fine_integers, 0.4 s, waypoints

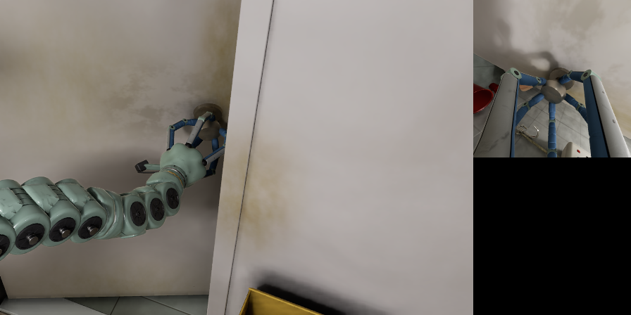R 653 -569 1070, 82 -45 -35, 0 -61 79, 45, tips 0 -30 190, 30 -10 191, 18 24 191, -15 21 191, -23 -7 189. Camera -385 -413 2437, 57 -12 -81, -11 -99 8
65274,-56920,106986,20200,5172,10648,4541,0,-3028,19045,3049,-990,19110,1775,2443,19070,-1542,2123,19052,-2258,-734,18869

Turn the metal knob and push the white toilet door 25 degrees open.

66215,-57591,106895,20174,5376,10748,3067,0,1518,16929,-3056,1011,15506,-1428,-2861,15669,1959,-2029,16050,2138,365,16767
